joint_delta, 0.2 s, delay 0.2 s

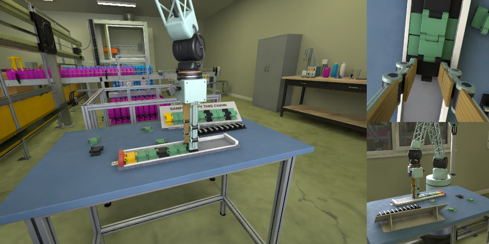R joints 52 30 117 0 33 38, 434 -517 42, 0 0 -100, 100 0 0, 41. Torso joints 27. Camera -152 -304 324, 91 -29 -31, -31 -95 -3

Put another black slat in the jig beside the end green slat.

R500500500499500501511
